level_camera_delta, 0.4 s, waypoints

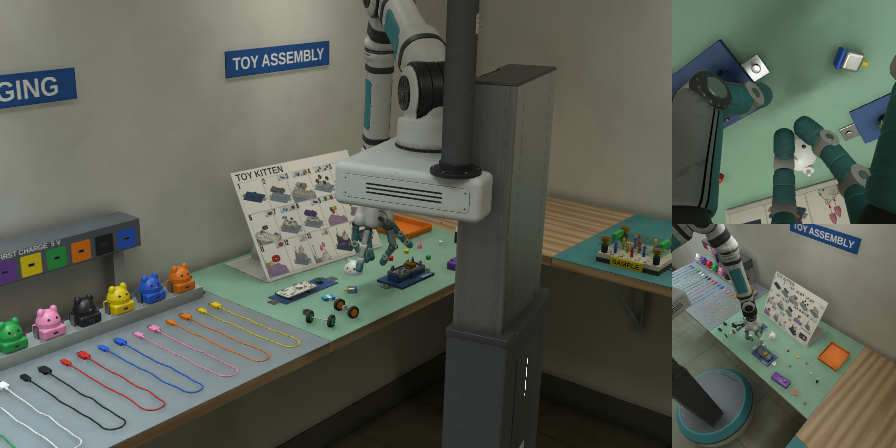R 97 734 2022, 0 100 0, -78 0 62, 24, tips 0 -28 147, 110 -36 132, 10 13 147, -9 13 146, -111 -36 131. Base. Camera 811, 0 30 95, 100 0 0

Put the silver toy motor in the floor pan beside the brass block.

R458513472500570500499t500500500i500500500m500500500r500500500l497499497 B500500500
